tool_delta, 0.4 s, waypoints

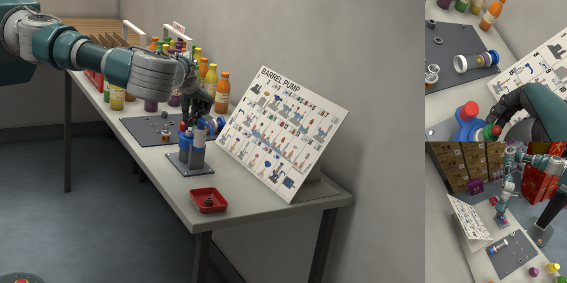R 3 627 1549, 0 100 0, 52 0 85, 17, tips 15 30 124, 24 62 126, 7 62 125, -10 42 57, -22 42 51. Base. Camera 763, 4 40 91, 99 -11 0

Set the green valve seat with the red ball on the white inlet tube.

R499499510501499500486t500508498i499497499m500496498r500500500l500500500 B500500500
